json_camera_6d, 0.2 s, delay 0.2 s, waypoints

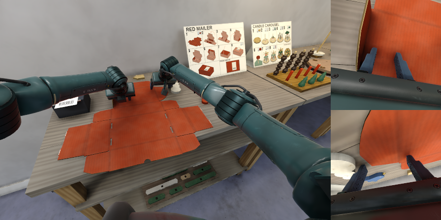R -26 -127 760, -21 24 95, -97 10 -24, 88. L -198 -54 674, -15 25 96, 97 -16 19, 40. Base. Camera 408, 0 -77 -64
{"right": {"position": [-0.026, -0.127, 0.760], "rotation": [0.153, 0.966, -0.207, -0.966, 0.102, -0.237], "gripper": 0.088}, "left": {"position": [-0.198, -0.054, 0.674], "rotation": [-0.206, -0.953, 0.221, 0.967, -0.164, 0.193], "gripper": 0.040}, "base": [0.000, 0.000, 0.000]}

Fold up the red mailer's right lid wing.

{"right": {"position": [-0.028, -0.123, 0.764], "rotation": [0.153, 0.965, -0.211, -0.966, 0.101, -0.239], "gripper": 0.085}, "left": {"position": [-0.197, -0.043, 0.683], "rotation": [-0.213, -0.948, 0.237, 0.966, -0.167, 0.200], "gripper": 0.040}, "base": [0.000, 0.000, -0.001]}
